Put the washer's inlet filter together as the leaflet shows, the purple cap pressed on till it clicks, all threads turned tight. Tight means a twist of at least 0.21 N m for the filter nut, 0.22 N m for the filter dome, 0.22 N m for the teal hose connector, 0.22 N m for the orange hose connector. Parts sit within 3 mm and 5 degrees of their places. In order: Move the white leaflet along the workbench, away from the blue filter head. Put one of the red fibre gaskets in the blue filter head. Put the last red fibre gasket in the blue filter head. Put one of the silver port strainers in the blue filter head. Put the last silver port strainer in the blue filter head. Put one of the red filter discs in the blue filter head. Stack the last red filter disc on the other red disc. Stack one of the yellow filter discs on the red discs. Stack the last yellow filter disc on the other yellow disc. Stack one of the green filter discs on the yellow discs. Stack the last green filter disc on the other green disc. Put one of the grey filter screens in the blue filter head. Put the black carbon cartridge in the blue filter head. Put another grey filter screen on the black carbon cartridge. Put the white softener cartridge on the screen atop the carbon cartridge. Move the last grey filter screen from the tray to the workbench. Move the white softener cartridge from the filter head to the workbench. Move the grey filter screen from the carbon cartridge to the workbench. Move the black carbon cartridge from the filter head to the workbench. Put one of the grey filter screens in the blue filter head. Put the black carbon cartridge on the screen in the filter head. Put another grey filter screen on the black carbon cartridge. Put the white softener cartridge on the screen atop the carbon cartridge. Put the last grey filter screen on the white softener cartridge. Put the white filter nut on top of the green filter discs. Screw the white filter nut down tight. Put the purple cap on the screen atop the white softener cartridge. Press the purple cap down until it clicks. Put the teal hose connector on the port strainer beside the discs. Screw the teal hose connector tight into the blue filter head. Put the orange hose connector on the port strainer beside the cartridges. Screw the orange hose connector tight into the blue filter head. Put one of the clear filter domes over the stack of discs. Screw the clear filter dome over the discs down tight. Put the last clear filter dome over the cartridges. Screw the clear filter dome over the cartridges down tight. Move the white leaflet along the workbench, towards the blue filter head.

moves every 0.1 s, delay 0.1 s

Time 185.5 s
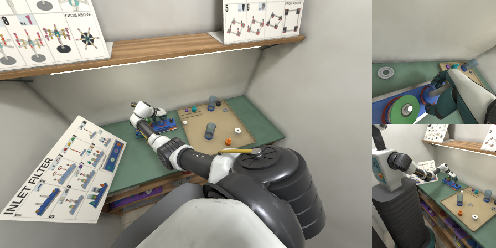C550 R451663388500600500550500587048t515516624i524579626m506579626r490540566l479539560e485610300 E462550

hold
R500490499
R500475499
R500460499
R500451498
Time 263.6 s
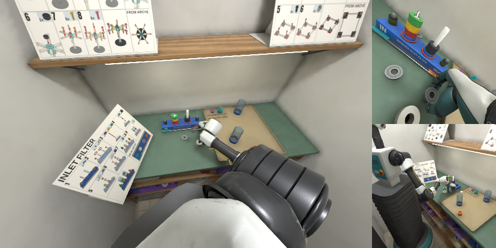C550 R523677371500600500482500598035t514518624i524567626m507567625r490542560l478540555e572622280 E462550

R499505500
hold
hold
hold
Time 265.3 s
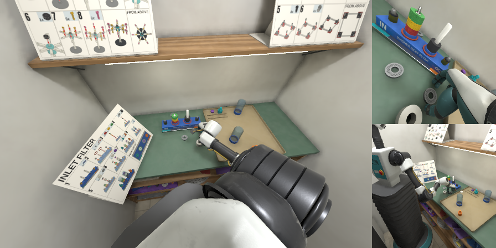C550 R523677371500600500482500598053t515514624i523585625m507578625r490542563l478540558e573622280 E462550

R491446508t500500501i501495500m499501500r500499502l501499501
R485445514t500499500
R479447519l500500501
R474452525
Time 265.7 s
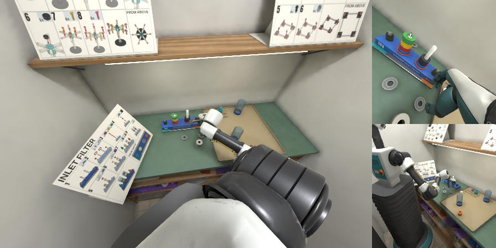C550 R519655375500600500482500598049t515516625i524580625m506579625r490540566l479539559e576614292 E462550

R470458530t500499500
R467466534
R464473536
R467485533
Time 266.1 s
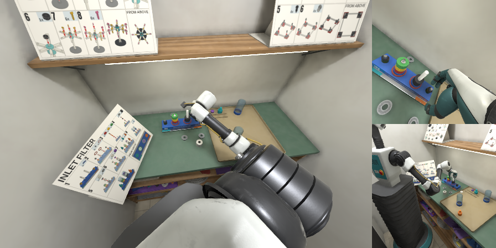C550 R509641385500600500482500598050t515515624i524579625m506579625r490540566l479539560e561618301 E462550

R472495527
R484501515
R493500505
hold
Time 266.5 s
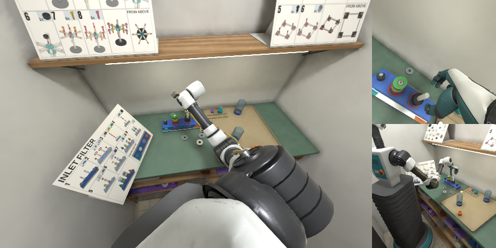C550 R499638396500600499482501598050t515515624i524579625m506579625r490540566l479539560e540621307 E462550

hold
R500498499
hold
hold
R500509499
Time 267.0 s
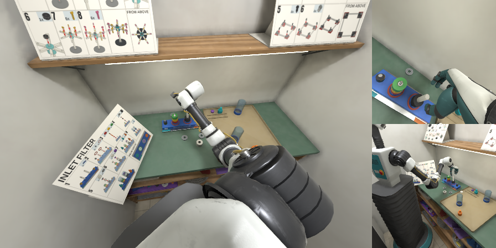C550 R499638396500600500482500598050t515515624i524579625m506579625r490540566l479539560e539621307 E462550

R500520498
R500528498
R499528498
R500527499
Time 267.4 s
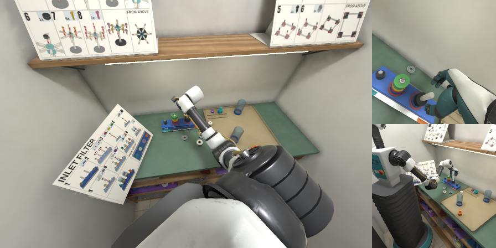C550 R499646396500600500482500598050t515515624i524579625m506579625r490540566l479539560e539622305 E462550

R500526499
R500524499
R500522498
R500516499
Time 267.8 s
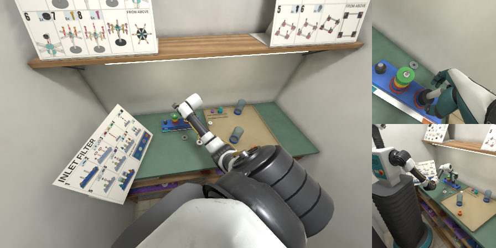C550 R499657396500600500482500598050t515515624i524579625m506579625r490540566l479539560e539624302 E462550

R499512499
R499506499
R499502499
R500499499
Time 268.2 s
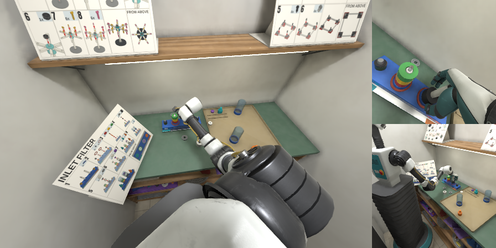C550 R499662396500600500482500598050t515515624i524579625m506579625r490540566l479539560e538625300 E462550

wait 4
R500498498
hold
hold
R500498499
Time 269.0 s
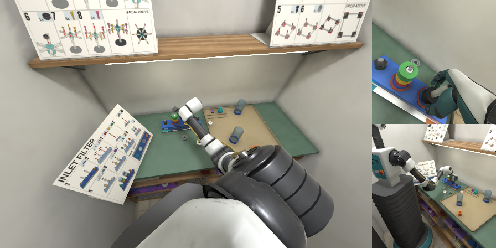C550 R499662396500600500482500598050t515515624i524579625m506579625r490540566l479539560e538625300 E462550

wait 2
Rt500505500i500495500m500496500
hold
Rt500505500i500495501m500496501
Rt500504500i500496501m500496501
Rt500499500i500495500m501495500
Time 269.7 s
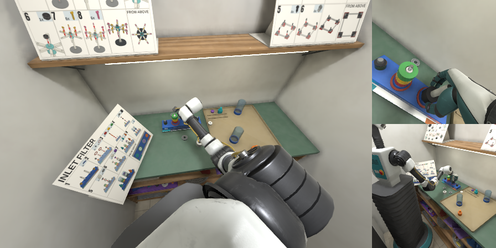C550 R499662396500600500482500598042t515519625i524575625m506575625r490540566l479539560e538625300 E462550

Rt500499500i500493500m501494500
Ri500493500m500494500
Ri500499500m500494500
Rm500494500
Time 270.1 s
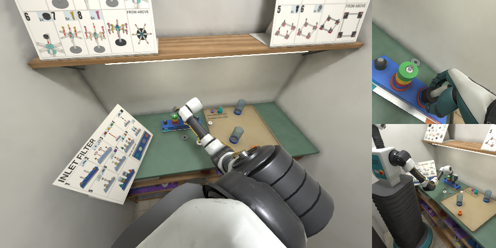C550 R499662396500600500482500598036t515517625i524568626m507569626r490540566l479539560e538625300 E462550

Rt501504499i499496499m500499499
Rt501509499i499493499m500497498r500500499l500500499
Rr500500497l501500497
R500496498t500509499m500496499
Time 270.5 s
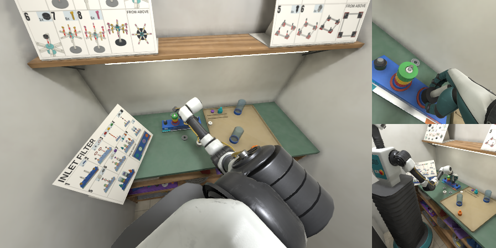C550 R499662396500600500482500598035t515518624i524567626m507567625r490540566l478539560e538625300 E462550

R500491498t500510499r500500497l501501497
R500486499i499494498r500500497l501500497
R499481499i499493498m499495498l500500498
R500479499r500500497l500500498
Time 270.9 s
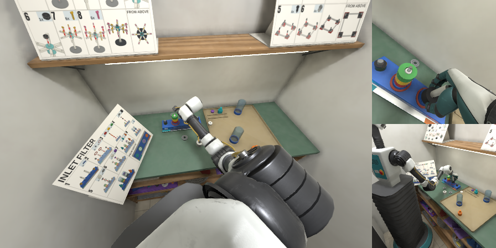C550 R499659396500600500482500598034t515519625i524567626m507567626r490540561l479539555e539625301 E462550

R500476499t501510498l500500498
R500475499r500501497l500501498
R500475498l500501498
R500476498t501511498r500501498
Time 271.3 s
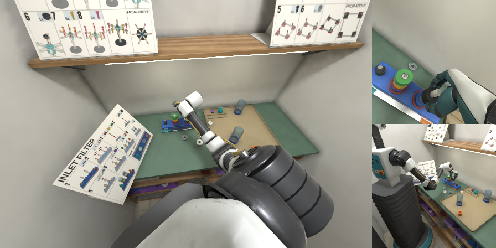C550 R499650396500600500482500598033t515519624i524567626m506567625r490541558l478540553e540623303 E462550

R500476499r500501498l500501499
R500475499l500501499
R500476498m500495498r500501499l500501499
R500476496t500512498i499493498r500502499
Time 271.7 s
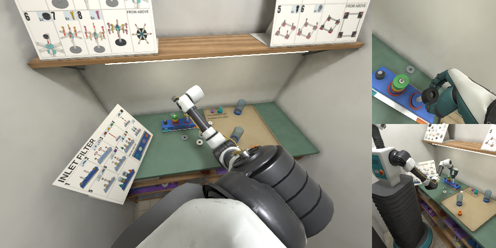C550 R499643396500600500482500598033t515519624i524567626m506567625r490542556l478541551e540622305 E462550

R501478494
R504483484i499492498
R509493471t501512498
R513507460
